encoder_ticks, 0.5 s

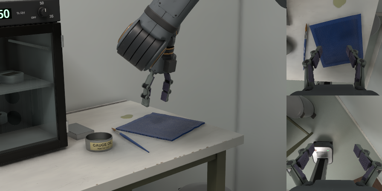R joints 49 0 44 0 -93 0, 641 -216 889, 0 0 -100, 0 -100 0, 106. L joints -7 38 106 28 -90 59, 429 399 852, 14 16 -98, 76 -65 0, 70. Torso joints 780. Camera -960 295 1213, 96 10 -24, 10 -100 -2
2607,2048,2551,2047,986,2048,106,1973,2481,3255,2362,1029,2718,70,780

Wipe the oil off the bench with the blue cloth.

2606,2047,2554,2047,985,2048,106,2012,2336,3125,2226,1096,2638,70,780
